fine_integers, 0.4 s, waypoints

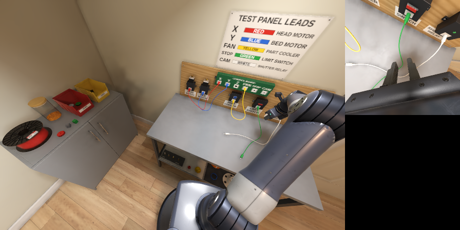R 623 -303 981, 36 -9 -93, 47 -84 26, 26. Base. Camera 17 172 1537, 64 16 -75, 25 -97 0
62289,-30341,98050,28093,7799,4825,2555,0,0,0

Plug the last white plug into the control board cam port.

60077,-22828,96193,27823,14865,4242,2555,-4,1,0
